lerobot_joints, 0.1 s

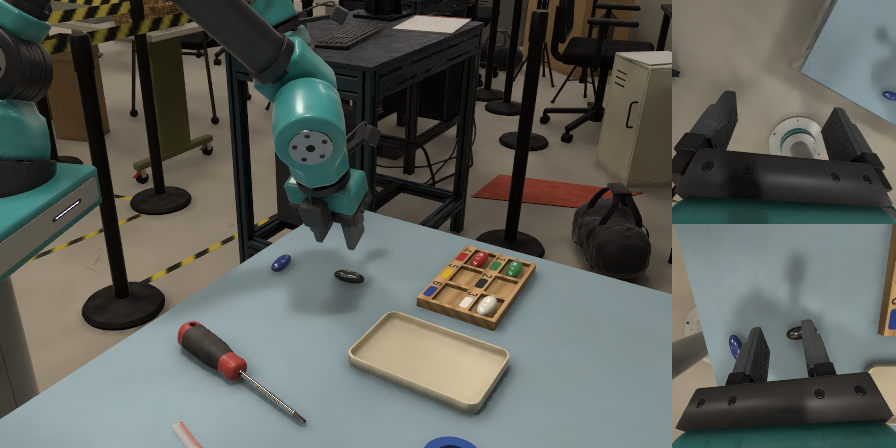R joints -18 51 94 3 29 119, 667 -12 869, 11 40 -91, 97 -26 0, 38. L joints 9 20 116 139 -19 20, 554 272 979, 43 -3 -90, -5 -100 0, 94. Camera 834 -810 1289, -19 87 -45, 98 21 0
{"right_j1.pos": -17.8, "right_j2.pos": 50.6, "right_j3.pos": 93.5, "right_j4.pos": 2.7, "right_j5.pos": 28.9, "right_j6.pos": 119.3, "right_grip.pos": 40, "left_j1.pos": 8.7, "left_j2.pos": 19.9, "left_j3.pos": 116.4, "left_j4.pos": 139.4, "left_j5.pos": -19.4, "left_j6.pos": 19.5, "left_grip.pos": 100}

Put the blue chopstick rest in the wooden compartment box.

{"right_j1.pos": -19.8, "right_j2.pos": 47.9, "right_j3.pos": 101.6, "right_j4.pos": 3.4, "right_j5.pos": 23.9, "right_j6.pos": 119.1, "right_grip.pos": 40, "left_j1.pos": 8.6, "left_j2.pos": 19.9, "left_j3.pos": 116.3, "left_j4.pos": 139.3, "left_j5.pos": -19.5, "left_j6.pos": 19.6, "left_grip.pos": 100}
